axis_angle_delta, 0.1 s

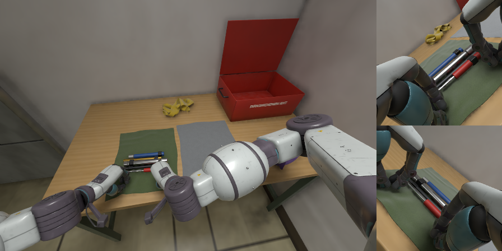R 492 36 825, 21 7 -97, 93 28 23, 0, tips 19 53 152, 31 64 154, 5 65 154. L 510 193 823, 20 -8 -98, -90 38 -22, 1, tips 22 -49 151, 30 -70 154, 6 -70 153. Base. Head -12 45. Camera 206 -17 1420, 69 -15 -71, -21 -98 0

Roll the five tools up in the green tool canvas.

right position: 0.3 0.0 0.0; rotation: 0.61 -0.79 0.06 0.3; thumb: 0.3 -0.7 0.1; index: -0.1 0.6 0.0; middle: 0.0 0.5 0.0
left position: 0.3 -0.1 0.0; rotation: -0.21 -0.98 0.00 0.5; gripper: 1.5; thumb: 0.0 1.0 0.2; index: 0.0 -0.7 0.1; middle: 0.0 -0.6 0.1
base: 0.0 0.0 0.0
